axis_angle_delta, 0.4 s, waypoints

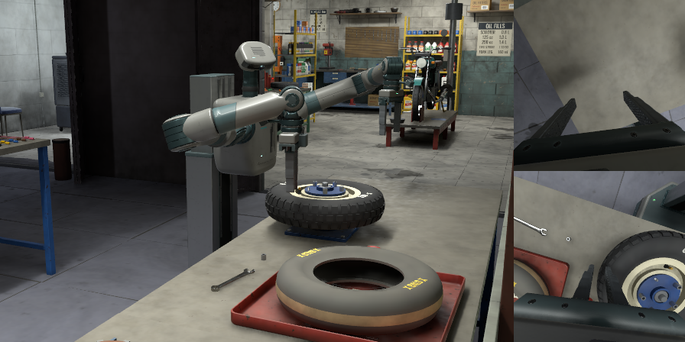R 447 -566 945, 1 1 -100, -15 99 1, 26. L 554 258 1015, 0 -1 -100, -24 -97 1, 114. Base. Camera 1076 -2226 1354, -40 89 -20, 91 41 0

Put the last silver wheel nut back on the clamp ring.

right position: -2.3 -10.9 -2.3; rotation: -0.04 0.00 1.00 16.7
left position: 0.0 0.0 0.0
base: 0.0 0.0 0.0
